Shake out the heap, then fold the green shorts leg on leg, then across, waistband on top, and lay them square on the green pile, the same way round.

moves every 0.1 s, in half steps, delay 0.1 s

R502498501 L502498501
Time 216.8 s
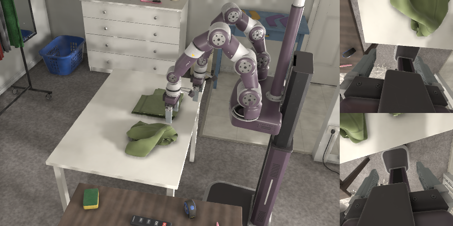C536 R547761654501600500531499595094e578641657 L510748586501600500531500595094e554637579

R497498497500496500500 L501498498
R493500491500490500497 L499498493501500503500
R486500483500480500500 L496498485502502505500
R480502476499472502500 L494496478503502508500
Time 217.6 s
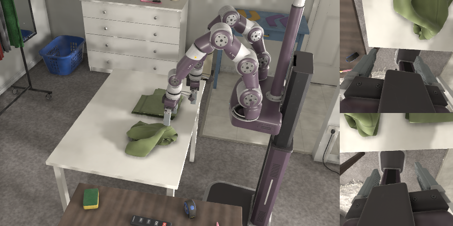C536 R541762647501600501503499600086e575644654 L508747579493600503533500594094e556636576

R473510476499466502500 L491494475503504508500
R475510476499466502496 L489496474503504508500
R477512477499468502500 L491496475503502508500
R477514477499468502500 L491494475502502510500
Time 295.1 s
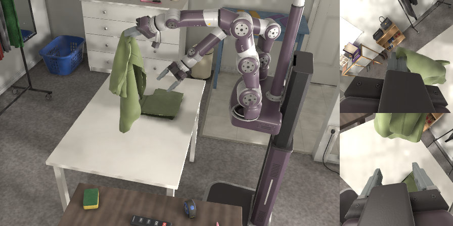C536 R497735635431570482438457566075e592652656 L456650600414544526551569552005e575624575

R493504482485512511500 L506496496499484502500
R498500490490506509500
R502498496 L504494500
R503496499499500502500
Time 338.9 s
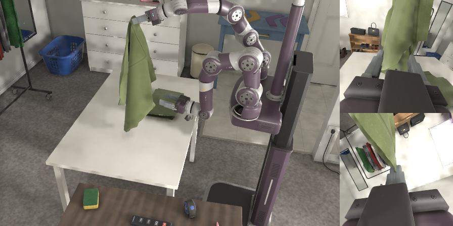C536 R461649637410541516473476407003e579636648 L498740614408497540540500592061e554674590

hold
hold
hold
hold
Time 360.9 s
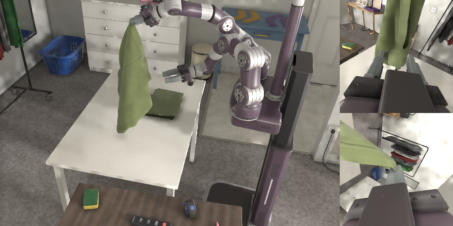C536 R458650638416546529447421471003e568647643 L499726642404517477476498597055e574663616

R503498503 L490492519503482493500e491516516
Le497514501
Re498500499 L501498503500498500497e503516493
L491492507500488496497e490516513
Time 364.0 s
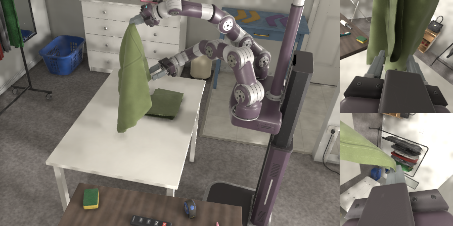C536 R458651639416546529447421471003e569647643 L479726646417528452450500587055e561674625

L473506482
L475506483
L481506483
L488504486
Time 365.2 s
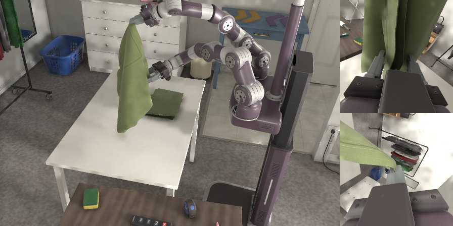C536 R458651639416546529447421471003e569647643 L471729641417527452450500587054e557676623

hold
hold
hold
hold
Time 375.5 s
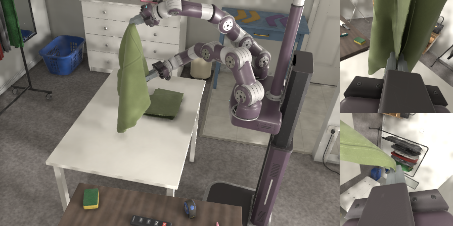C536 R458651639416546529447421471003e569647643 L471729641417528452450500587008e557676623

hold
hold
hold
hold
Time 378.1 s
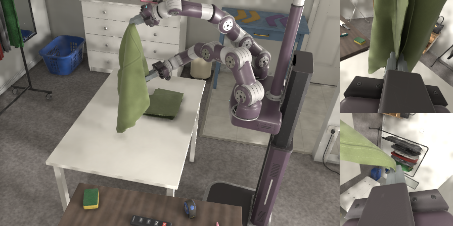C536 R458651639416546529447421471003e569647643 L471729641417528452450499587007e557676623

R510498507493502501500 L502496466496524498500
R514498508491502501500 L500494459494530498500
R515500511490502502500 L500492454493534497500
R512502514490504502500 L500492454491534496500
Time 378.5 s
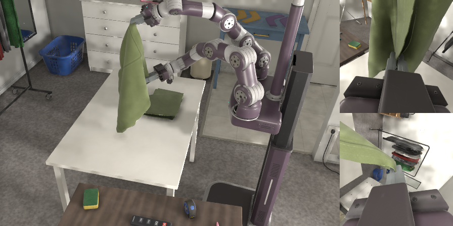C536 R459651640416546529447419474003e571644644 L471728635410528465465503594007e559669615

R513504516491504501500 L498492454488532497500
R513504516491502501500 L496490453486532496500
R513506516489502500500 L494488452485530496500
R514504517489502500500 L493486449485530496500
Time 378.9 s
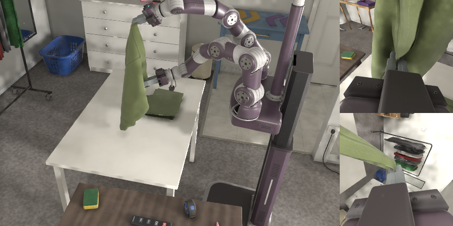C536 R461652643416547527447417481003e574640647 L470727625405528486489511599007e563661601

R516506520489502500500 L490484448480528496500
R516508520489502500500 L488482447477526497500e503474451
R517510520487502499500e508488508 L487478449475524493500e495462461
R517512522488502497500 L484474450473522493500e493458465
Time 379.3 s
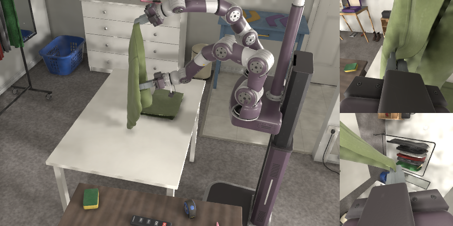C536 R463654647417549525447416488003e577637650 L468724614405531502510524596007e565656590

R517512522490500498500e507490509 L483470454471520492500e493458471
R517508520492500499500 L485466459472518490500e494460473
R516512520492500499500e508490508 L485468463472518488500e497462477
R516510520492500499500e510492513 L486464466472518490500e498466480
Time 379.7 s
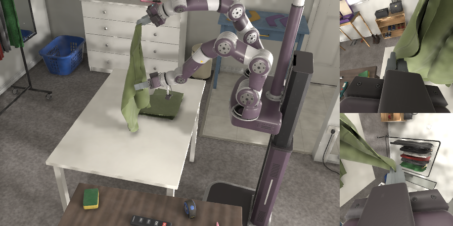C536 R465657651418553522445417494003e581634653 L464719604408539510527541587007e564647583

R514512517492500499500 L486466466472516490500e502472481
R514510517493500497500 L486462468472516490500
R513512514493502497500 L487460468472516490500
R512514514493502497500 L487460468470516489500
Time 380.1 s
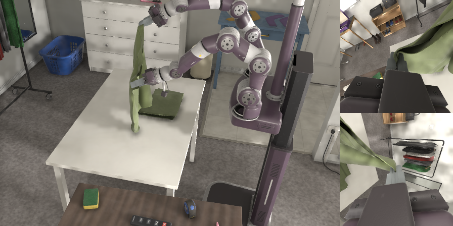C536 R468660655419555519444417499003e584632655 L461712597413548512541555573007e565641579

R510514513493504497500e499500506 L488458471470516489500e498476490
R511516511491504496500e500502504 L488454473470516489500e495476491
R509514508490506498500e500502504 L489450476469516491500
R509514508492506499500e499502502 L491446476471516492500
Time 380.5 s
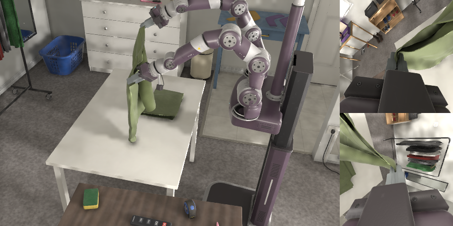C536 R469664657421558517442419504003e584632657 L458704591419558511554565554007e565636577

R508514508493506497500 L492444477471516492500
R508516506493506497500 L492442479471516492500
R507516505494504498500 L491440481472518494500
R505516504497502497500 L492438483473520497500
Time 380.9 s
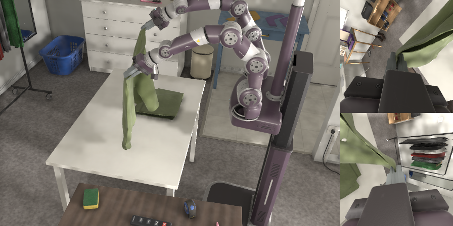C536 R470667658422561518440420511003e584632657 L455693586424565507564570532007e565634576

R504514502497502497500 L496440485474524500500
R504512502 L495442487477526503500
R504510502499500497500 L496446489481530505500
R501508503499500497500 L499452493483530504500
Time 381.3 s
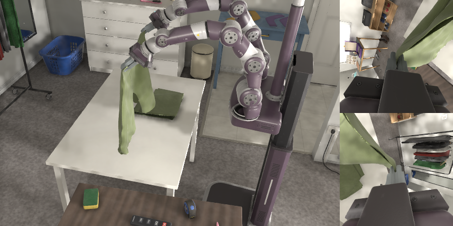C536 R470671659424563517439422514003e584633657 L453681583426567508568573507007e565632574

R499506502499500497500 L500462496485524504500
R502504501 L501474498489518504500
R504500502 L503484499495510502500
hold
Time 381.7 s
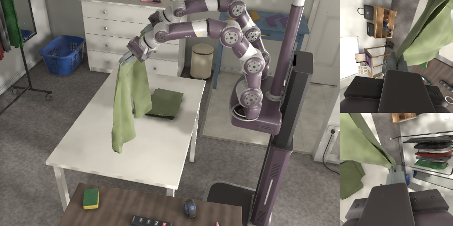C536 R470673659425564517437423514003e582633657 L452673582427567514566575488007e564632573

L504496502
hold
hold
hold
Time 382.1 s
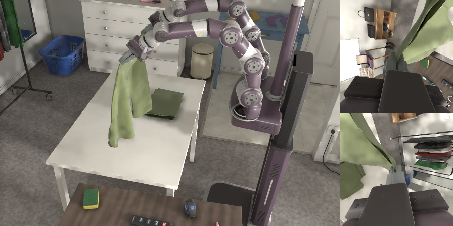C536 R470673659425564517437423514003e582633657 L452673581427567515565574486007e564632573

hold
hold
hold
hold
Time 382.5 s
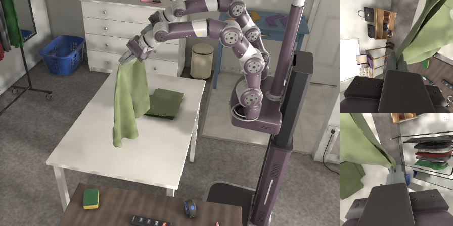C536 R470673659425564517437423514003e582633657 L452673582427567515565574486007e564632573

hold
hold
hold
hold
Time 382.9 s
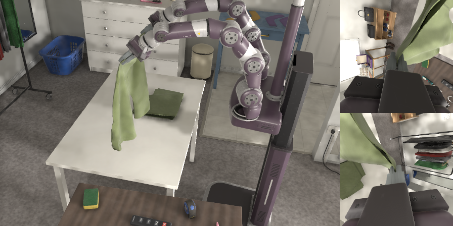C536 R470673659425564517437423514003e582633657 L452673582427567515565574486007e564632573

hold
hold
hold
hold
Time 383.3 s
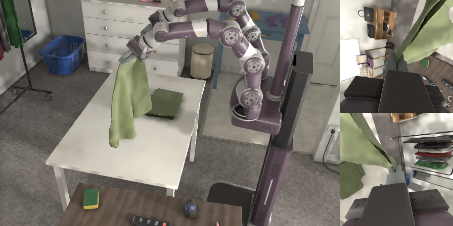C536 R470673659425564517437423514003e582633657 L452673582427567515565574486007e564632573

hold
hold
hold
hold
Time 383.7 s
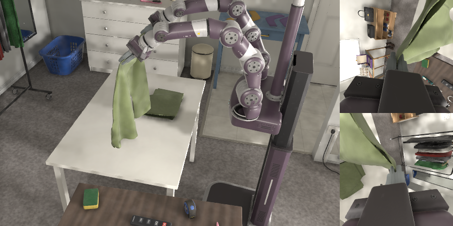C536 R470673659425564517437423514003e582633657 L452673582427567515565574486007e564632573

hold
hold
hold
hold
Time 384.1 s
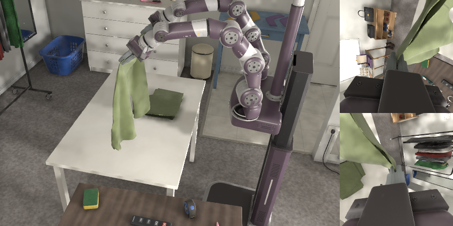C536 R470673659425564517437423514003e582633657 L452673582427567515565574486007e564632573

hold
hold
hold
hold
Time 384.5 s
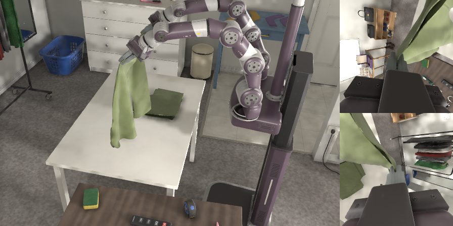C536 R470673659425564517437423514003e582633657 L452673582427567515565574486007e564632573

hold
hold
hold
hold
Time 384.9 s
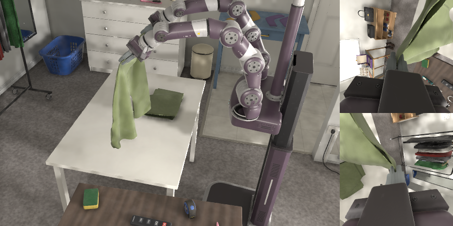C536 R470673659425564517437423514003e582633657 L452673582427567515565574486007e564632573

hold
hold
hold
hold
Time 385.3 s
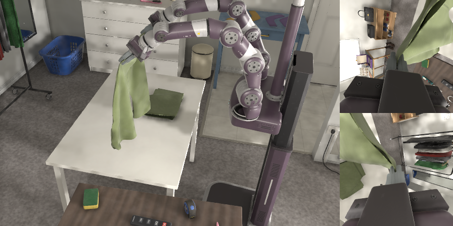C536 R470673659425564517437423514003e582633657 L452673582427567515565574486007e564632573

hold
hold
hold
hold
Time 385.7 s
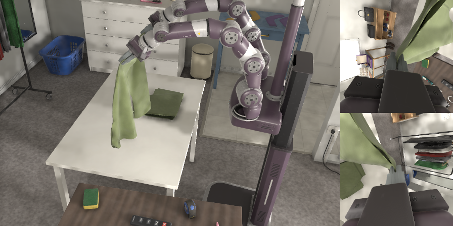C536 R470673659425564517437423514003e582633657 L452673582427567515565574486007e564632573

hold
hold
hold
hold
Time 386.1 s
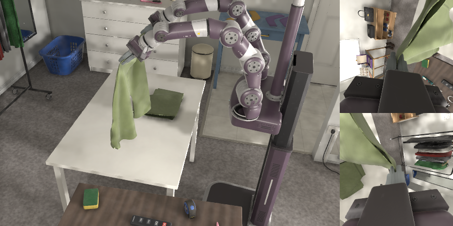C536 R470673659425564517437423514003e582633657 L452673582427567515565574486007e564632573

hold
hold
hold
hold
hold
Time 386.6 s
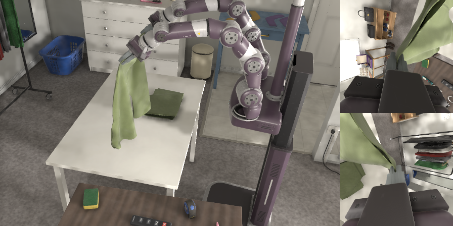C536 R470673659425564517437423514003e582633657 L452673582427567515565574486007e564632573

hold
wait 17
R505508504 L503506497
R506518507 L502516494
R505522509 L501522494
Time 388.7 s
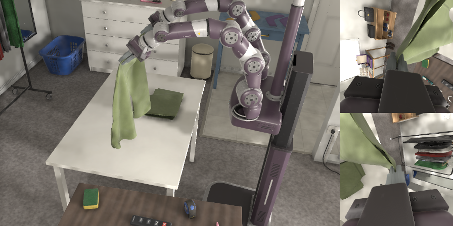C536 R470673659425564517437423514003e582633657 L452673581427567515565574486007e564632573

R502508510499502502500 L497510497501500503500
R484448513503500512500 L481448505505500513500
R470402515507500520500 L469402511507500520500
R496470505501500507500 L496470505501500507500
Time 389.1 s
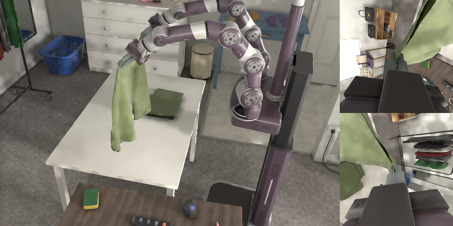C536 R468673661423562518440421513003e582633658 L450673580425564516563577488007e563632572

R529572493495502487500 L529572493495500487500
R534582493496500485500 L534580493494500484500
R514522497 L514522497498500495500
R485440509502500510500 L484440506504500511500
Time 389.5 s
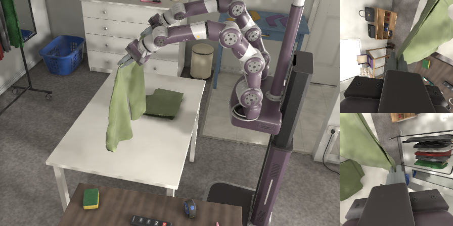C536 R470677660424563518438422514003e583633658 L451677580426566515565575487007e563633572

R468400513507502520500 L468398513507500520500
R494470504501500507500 L496470505502500505500
R529572493495500487500 L531572494496500485500
R534580493494500484500 L532580492494500484500
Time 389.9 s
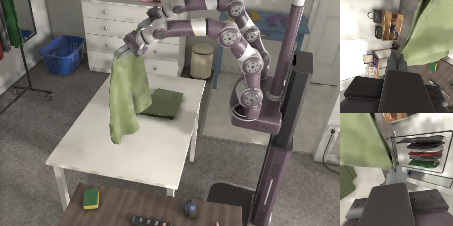C536 R466667661421558519443419512003e582634658 L448667581423561516560579488007e562632572

R514522497498500495500 L514522497498500495500
R483440508504500511500 L483438508503500512500
R468398513507500520500 L468396513507500520500
R496472505500500504500 L496472505502500505500
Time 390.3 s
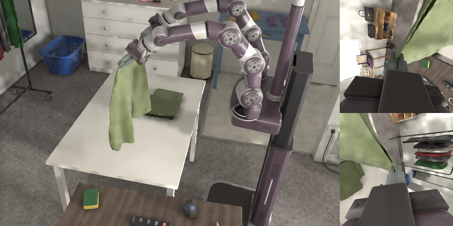C536 R468673661423561518440421513003e582634658 L450673580425564515563577487007e563632572

R529572493495500487500 L529572493496500485500
R534580493496500485500 L534580493496500485500
R519530497 L517532496
hold
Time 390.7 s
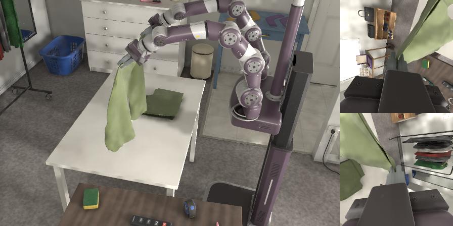C536 R470677660425563517438423513003e583633658 L451677580427566515565575487007e563633572

hold
L504496502
R504498502
hold
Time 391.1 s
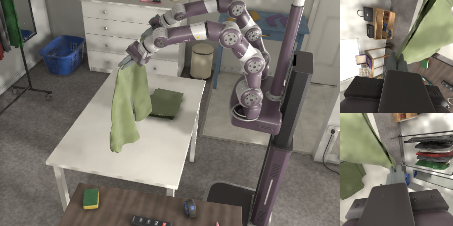C536 R470678660425564517437423513003e583633658 L451678580427567515565575487007e563633572

hold
hold
hold
hold
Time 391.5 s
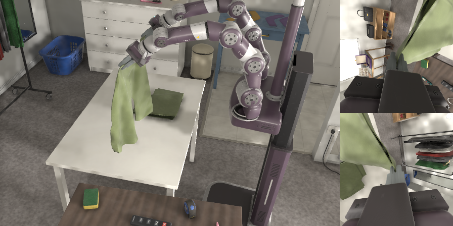C536 R470678660425564517437423513003e583633658 L452678580427567515565575487007e563633572

R504492502e498496499 L504490502e496494500
R504478502e498484499 L504478502e496482500
R504462502e498472499 L504464502e497470501
R504450502e498466499 L506452501e497464501
